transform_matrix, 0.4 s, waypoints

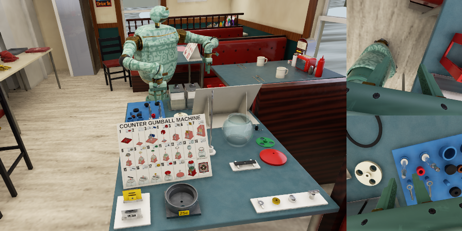R 598 -350 152, 0 1 -100, -49 -87 -1, 32. L 413 265 179, 0 0 -100, 87 -49 0, 56. Base. Camera 1827 -1095 778, -73 51 -46, 59 81 -4
right matrix: 0.874 -0.485 0.005 0.598 -0.485 -0.874 0.010 -0.350 -0.001 -0.011 -1.000 0.152; gripper: 0.032
left matrix: 0.488 0.873 0.001 0.413 0.873 -0.488 0.005 0.265 0.005 -0.002 -1.000 0.179; gripper: 0.056
base: 0.000 0.000 0.000

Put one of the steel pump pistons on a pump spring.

right matrix: 0.874 -0.486 0.006 0.600 -0.486 -0.874 0.009 -0.351 0.001 -0.011 -1.000 0.070
